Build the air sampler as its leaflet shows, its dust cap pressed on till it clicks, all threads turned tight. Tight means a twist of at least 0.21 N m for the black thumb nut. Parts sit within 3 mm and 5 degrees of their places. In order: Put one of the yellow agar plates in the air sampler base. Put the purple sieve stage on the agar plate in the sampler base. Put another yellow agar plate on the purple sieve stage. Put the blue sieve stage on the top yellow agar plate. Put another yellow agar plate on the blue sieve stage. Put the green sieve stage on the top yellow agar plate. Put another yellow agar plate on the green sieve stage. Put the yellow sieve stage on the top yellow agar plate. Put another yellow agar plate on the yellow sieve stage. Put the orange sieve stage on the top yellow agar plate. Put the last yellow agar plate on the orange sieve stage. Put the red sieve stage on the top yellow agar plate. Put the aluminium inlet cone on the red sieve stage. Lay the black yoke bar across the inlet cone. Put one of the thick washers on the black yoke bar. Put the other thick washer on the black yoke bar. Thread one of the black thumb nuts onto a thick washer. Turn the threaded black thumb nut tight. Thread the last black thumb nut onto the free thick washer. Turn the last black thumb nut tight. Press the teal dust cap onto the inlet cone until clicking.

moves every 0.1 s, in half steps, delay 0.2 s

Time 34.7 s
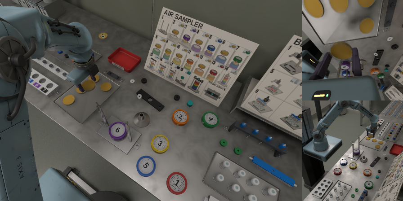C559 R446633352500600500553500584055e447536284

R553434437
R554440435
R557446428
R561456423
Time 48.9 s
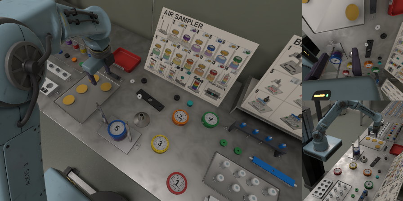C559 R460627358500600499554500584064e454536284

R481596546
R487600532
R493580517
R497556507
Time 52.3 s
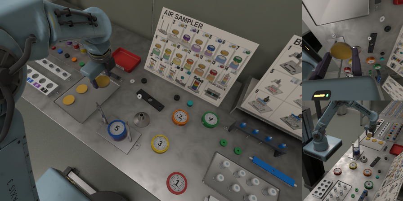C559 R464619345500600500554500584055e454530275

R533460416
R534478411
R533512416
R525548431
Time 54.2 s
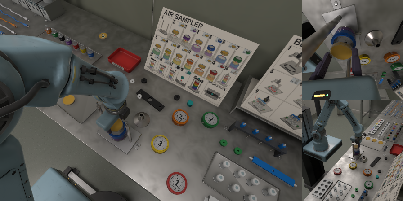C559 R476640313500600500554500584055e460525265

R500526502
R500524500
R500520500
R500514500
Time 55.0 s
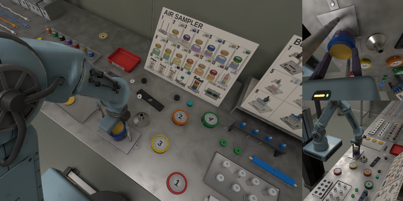C559 R476647313500600500554500584055e462528270

R500500500500500500508
hold
hold
hold
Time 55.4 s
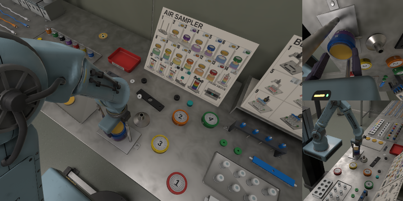C559 R476647313500600500554500584063e462528270

R500498500
R502492502
R502478502
R500460502
R500434500
R502412500
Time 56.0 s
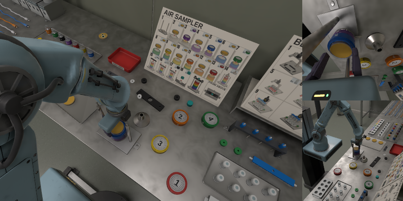C559 R476645314500600500554500584063e462527268

R510400500
R523402504500500500510
R546412511
R567428513
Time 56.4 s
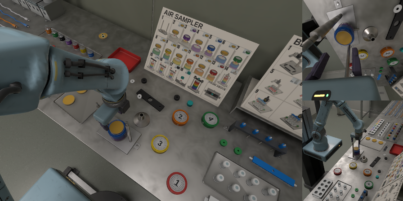C559 R477627314500600500553500585063e457521257

R588450516
R598472519
R605492522
R607504521
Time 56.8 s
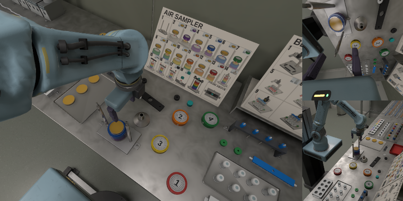C559 R488612316500600500553500585072e460519252

R606512519
R602516520
R601522520
R602528518
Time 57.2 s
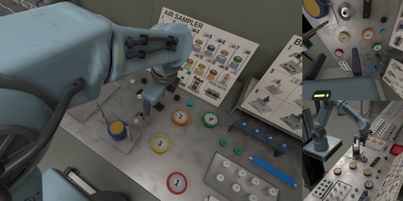C559 R514611321500600500554500584072e471525260

R600530518e568550532
R596532519e570556529
R596538519
R596544519
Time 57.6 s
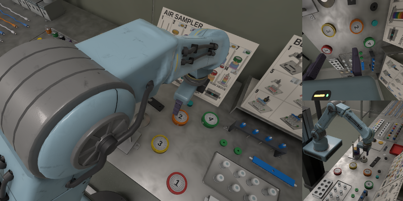C559 R536616325500600500553500584072e485535268

R594550519
R586556519
R578566516
R571578513
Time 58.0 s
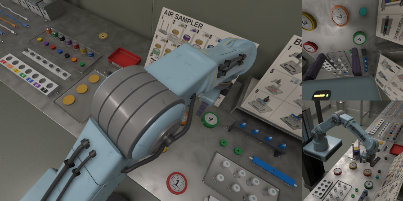C559 R555624328499600500554501584072e500551275

R555586511
R536588508
R517572505
R507550503
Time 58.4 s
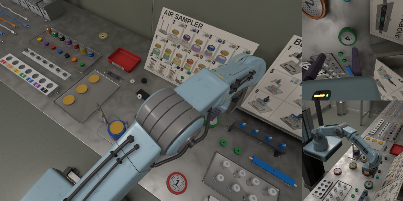C559 R571640331499600500554501584072e512570280

R500522500
hold
hold
hold
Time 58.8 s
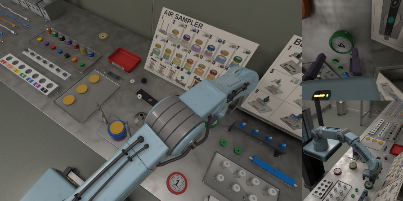C559 R575653332500600500554500584072e515578282

hold
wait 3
R500514502
R501528504
R500534502
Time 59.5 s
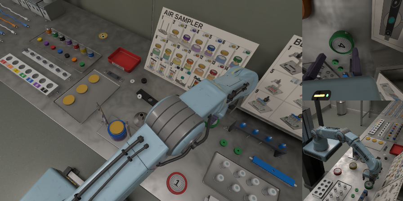C559 R575654332500600500554500584072e515577282

R500530500500500500486
R500516498
R500506498
R500500498
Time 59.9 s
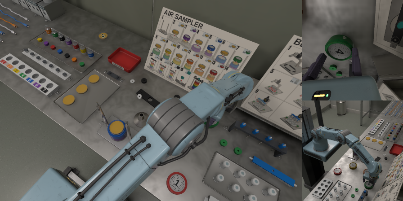C559 R575660332500600500554500584071e516581283

hold
R500500500500500500495
hold
hold
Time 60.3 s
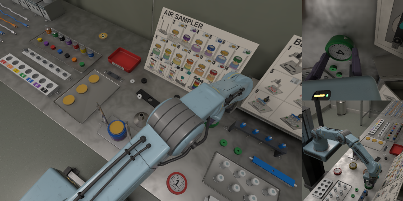C559 R575660332500600500554500584062e516581283

hold
R500482500
R496462499
R475438496
R452426492
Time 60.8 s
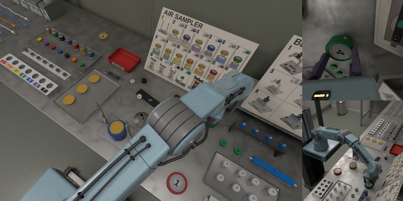C559 R575658332500600500554500584062e516580283

R431426487
R418436483e445404474
R412444482e443410473
R410446482
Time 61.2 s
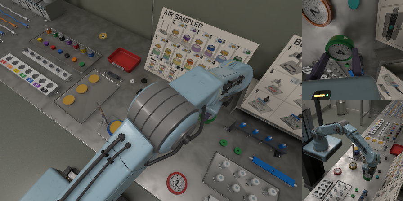C559 R563643330500600501554499584062e508564280

R408448482
R410450484
R408450482
R410450482
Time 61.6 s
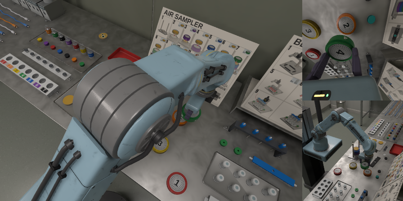C559 R543631326500600500554500584062e494545274

R408450482
R406448483
R408450484
R408450484
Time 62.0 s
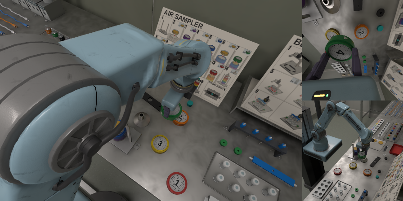C559 R523620322500600500554500584062e480532267

R408452484
R406456483
R402462481
R402472481
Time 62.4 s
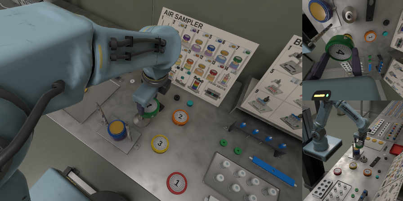C559 R503610319500600500554500584062e466523257

R404496483
R412526484
R446562491
R479590497
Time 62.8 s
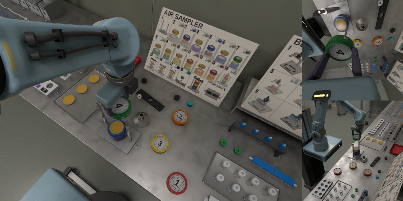C559 R482607315500600500554500584062e456517248

R496604501
R500594500
R500574498
R500548500
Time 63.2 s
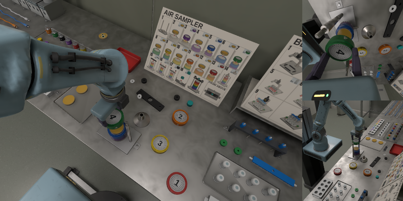C559 R477623314500600500554500584062e456520254

R500522500
hold
hold
hold
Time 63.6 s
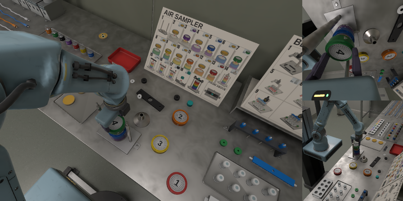C559 R476635314500600500554500584062e459523262

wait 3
R500512500
R500524502
R500530502
R500530500e513512518
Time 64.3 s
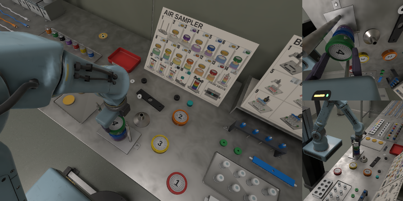C559 R477637314500600500554500584062e459524263

R500524500
R500516500
R500508500
hold
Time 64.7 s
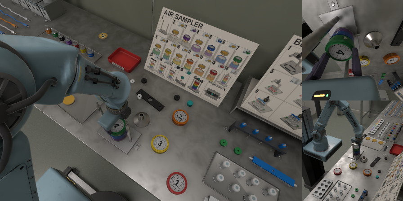C559 R477643314500600500554500584062e461526267

hold
hold
R500502500500500500510
R500502500500500500508
hold
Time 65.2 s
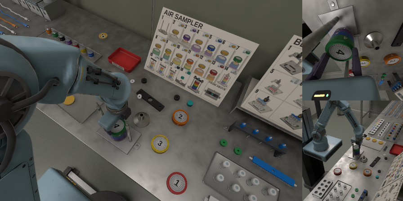C559 R477643314500600500554500584062e462527267

hold
R500498500
R500496502
R502486502
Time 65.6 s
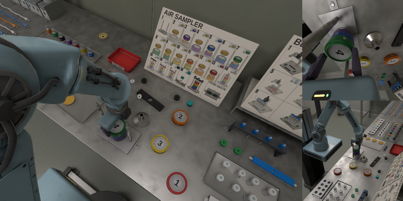C559 R477643314500600500554500584070e462527268

R500472502
R492452503
R482430511
R463428522
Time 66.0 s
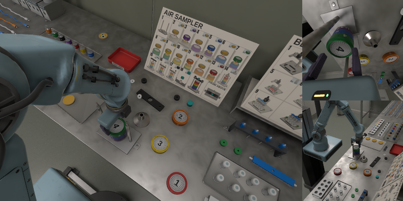C559 R477639315500600500554500584070e461525265

R441444536
R424470547500500500494
R417494550
R413512552
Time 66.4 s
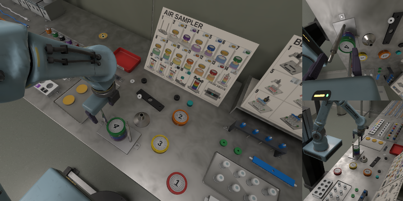C559 R467625321500600500554500584070e455521259

R413524552
R415532550
R419536550
R422540547
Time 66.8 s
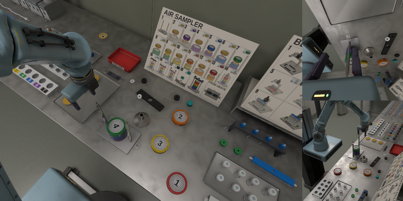C559 R448628332500600500554500584064e448525267

R422544547e470538555
R422546547
R426550544
R430558542
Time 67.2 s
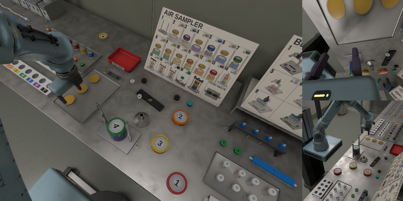C559 R431637343500600500554500584064e441532279

R443568536
R461566524
R484552511
R496532503
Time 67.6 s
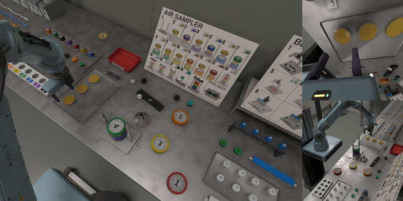C559 R417651351500600500554500584064e432543291

hold
R500502500
hold
hold
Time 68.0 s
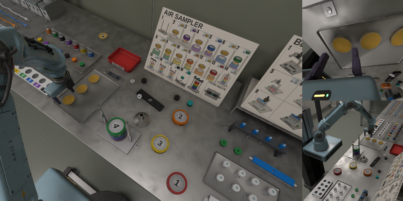C559 R415657352500600500554500584064e430548295

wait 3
R500514498
R498528498
R498534500
R500528500500500500488
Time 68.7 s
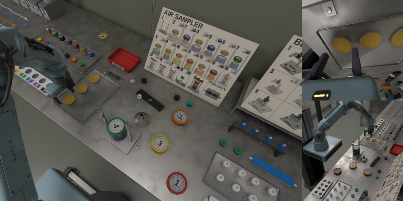C559 R415658352500600500554500584064e430549296

R500516498
R497504496
hold
hold
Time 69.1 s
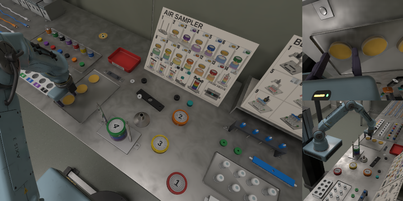C559 R415664352500600500554500584056e429552298

hold
R500500500500500500496
hold
hold
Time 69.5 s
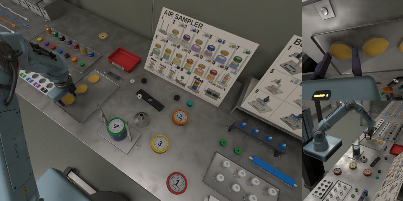C559 R415663352500600500554500584055e429552298

R500484500
R502462500
R509434494
R518414489e526448457
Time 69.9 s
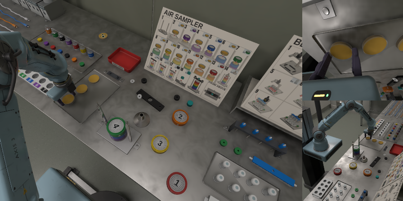C559 R415661352500600500554500584055e429551297

R531406479
R544410473
R553418467
R561426464
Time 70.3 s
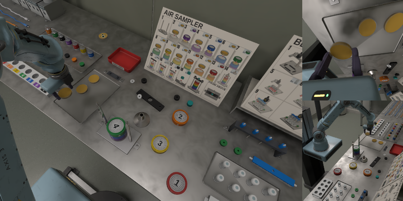C559 R420642348500600500554500584055e434540288

R566430459
R570434456
R574438456
R576442455
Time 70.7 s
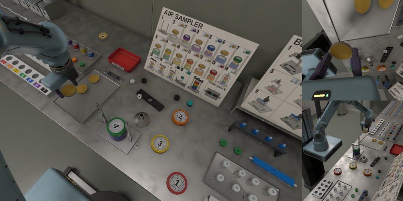C559 R433626340500600500553500584055e441529275

R578444453
R579448453
R581458450
R585468448
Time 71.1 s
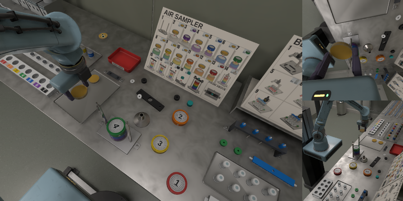C559 R450613330500600500553500584055e447521260

R585488448
R581514452
R565550463
R543580475
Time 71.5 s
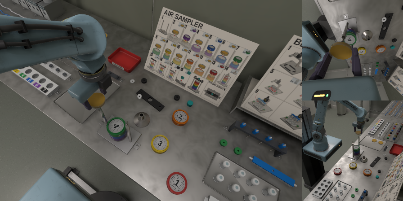C559 R468608318500600500553500585055e451517249

R522596486
R509594494
R500574500
R500548500
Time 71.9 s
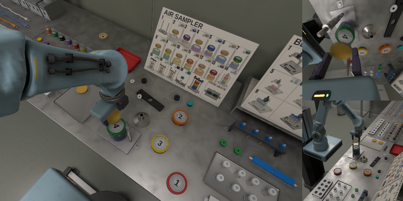C559 R477626313500600500554500584055e455519254

R500522498
R500506500
hold
hold
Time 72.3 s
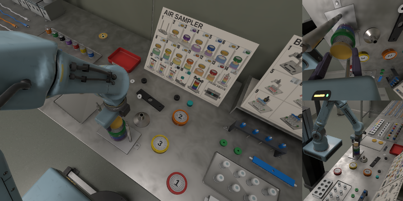C559 R477635313500600500554500584055e458523262

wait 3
R498510500
R498522500
R500526500
R500524500
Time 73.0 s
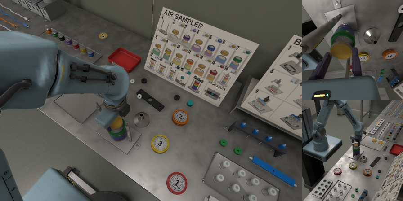C559 R476636313500600500554500584055e458523262

R500520500
R500514500
R500506500
R500502500
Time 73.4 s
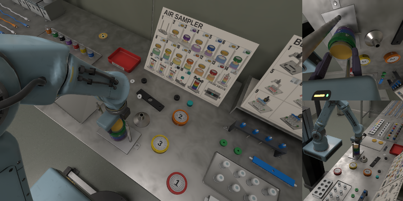C559 R476641313500600500554500584055e459525266

hold
hold
R500500500500500500510
R500500500500500500508
hold
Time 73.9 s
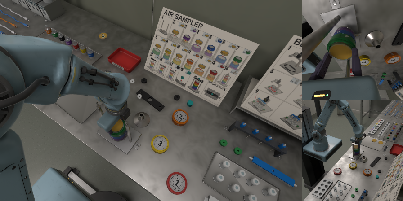C559 R476642313500600500554500584055e459526267

hold
R500498502
R501496504
R502488502
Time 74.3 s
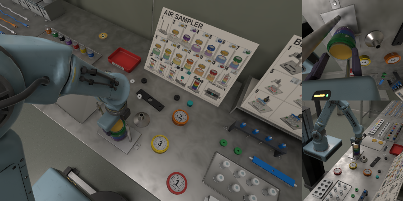C559 R476642313500600500554500584063e459526267

R502474500
R504450499
R508426499
R519414495
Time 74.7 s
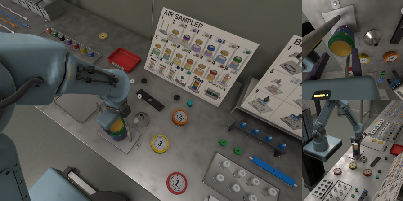C559 R477637314500600500554500584063e458525265

R539414492
R561434488500500500510
R584464482
R596498478
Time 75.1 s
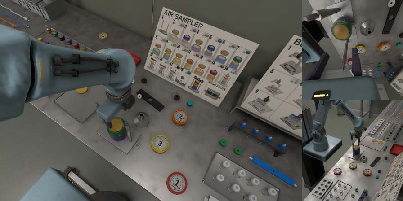C559 R483619312500600500553500585063e456519254

R594526479e547514515
R588546480
R580560483
R569572487
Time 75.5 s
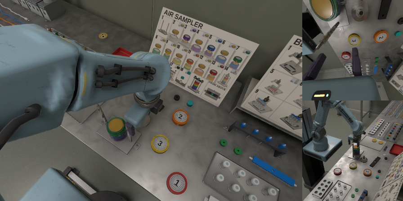C559 R503620308500600500553500585072e463520253

R555580489
R539590490
R523594494
R512580498
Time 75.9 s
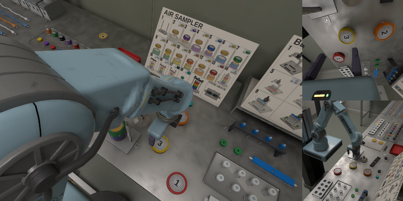C559 R517637305500600500554500584072e476527261

R506558499
R500534500
R498514500
hold
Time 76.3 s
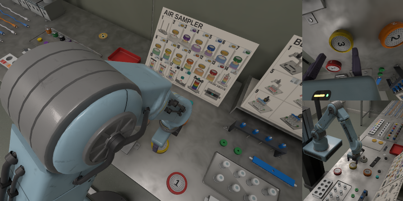C559 R519653304500600500554500584072e484535269

hold
hold
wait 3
R500514500
R500528500
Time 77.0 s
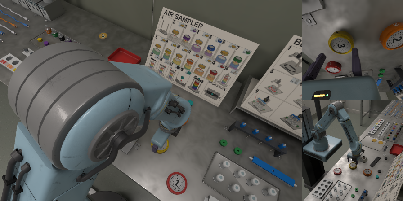C559 R519653304500600500554500584072e485536270

R500532500
R500528498500500500486
R500516498
R498506498
